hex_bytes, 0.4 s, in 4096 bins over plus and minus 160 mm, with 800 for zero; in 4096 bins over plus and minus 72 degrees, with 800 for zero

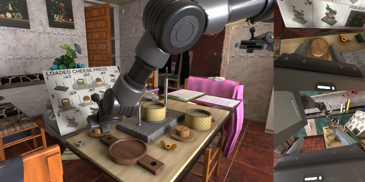R 603 -34 884, -65 10 -75, -76 -10 64, 110. L -164 296 618, -39 59 71, 88 0 48, 70. Base. Camera 337, 0 23 97, 100 1 0

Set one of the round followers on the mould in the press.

8008008008008008000007FC800802800800800A0C800800800
